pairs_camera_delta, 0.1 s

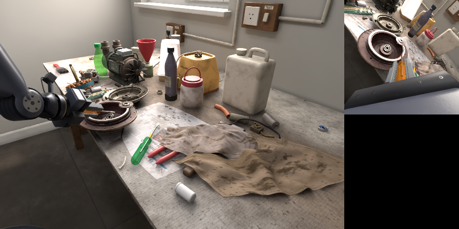R -237 -13 692, 43 4 90, 71 -63 -30, 19. Base. Camera 461, 0 -87 -49

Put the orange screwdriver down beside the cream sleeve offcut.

position x=+15 y=+11 z=+0 rotation rx=+8.9 ry=+5.5 rz=+10.4 grip=-19 | base forward=+0 left=+0 turn_left=+0.0
